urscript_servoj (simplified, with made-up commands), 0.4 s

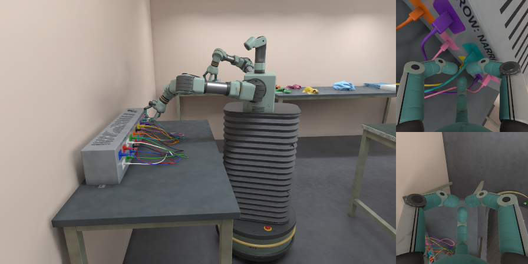R joints 144 72 -116 119 -124 117 23, 423 -412 268, 36 -13 -93, -87 31 -38, 13, tips 0 -14 132, 12 7 132, -13 8 133. L joints 101 30 -108 93 -145 81 61, 677 176 106, 63 12 -77, 76 13 64, 18, tips 0 17 132, 14 -9 132, -15 -9 132. Torso joints 273. Base. Camera 11 1543 487, 24 -92 -30, -97 -24 -2
right: servoj([2.5120, 1.2533, -2.0193, 2.0728, -2.1571, 2.0503, 0.4074])
right: rq_move(232)
right: set_thumb([0.000, -0.014, 0.132])
right: set_index([0.012, 0.007, 0.132])
right: set_middle([-0.013, 0.008, 0.133])
left: servoj([1.7557, 0.5197, -1.8877, 1.6311, -2.5378, 1.4076, 1.0648])
left: rq_move(222)
left: set_thumb([0.000, 0.017, 0.132])
left: set_index([0.014, -0.009, 0.132])
left: set_middle([-0.015, -0.009, 0.132])
set_torso([0.273])
set_base([0.000, 0.000, 0.0000])

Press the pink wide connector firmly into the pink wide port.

right: set_thumb([0.000, -0.015, 0.132])
right: set_middle([-0.012, 0.008, 0.133])
left: servoj([1.8103, 0.5232, -1.8839, 1.6994, -2.5241, 1.4706, 1.0727])
left: set_index([0.015, -0.009, 0.132])
left: set_middle([-0.015, -0.008, 0.133])
